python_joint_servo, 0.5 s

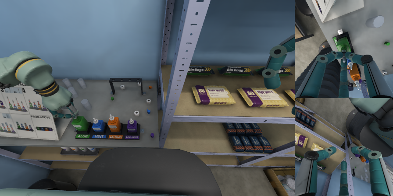R joints -29 130 89 123 -79 131 118, 229 -219 1315, 0 0 -100, -8 100 0, 45, tips 0 -31 147, 26 15 146, -26 15 146. L joints 112 71 -114 128 -118 100 35, 369 344 1009, 1 0 -100, 98 18 1, 8, tips 0 12 146, 10 -6 146, -10 -6 146. Torso joints 410. Base. Camera 102 4 1442, 65 2 -76, 4 -100 0
right.servo_j([-0.507, 2.271, 1.550, 2.153, -1.381, 2.288, 2.066])
right.gripper.move(0.045)
right.move_thumb(0.000, -0.031, 0.147)
right.move_index(0.026, 0.015, 0.146)
right.move_middle(-0.026, 0.015, 0.146)
left.servo_j([1.956, 1.235, -1.993, 2.229, -2.054, 1.739, 0.613])
left.gripper.move(0.008)
left.move_thumb(0.000, 0.012, 0.146)
left.move_index(0.010, -0.006, 0.146)
left.move_middle(-0.010, -0.006, 0.146)
torso.move(0.410)
base.move(0.000, 0.000, 0.000)

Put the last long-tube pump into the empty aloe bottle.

right.move_index(0.026, 0.016, 0.147)
right.move_middle(-0.026, 0.016, 0.147)
left.servo_j([1.910, 1.236, -2.003, 2.231, -2.079, 1.689, 0.641])
left.gripper.move(0.000)
left.move_thumb(0.000, 0.006, 0.143)
left.move_index(0.005, -0.003, 0.143)
left.move_middle(-0.003, -0.001, 0.142)
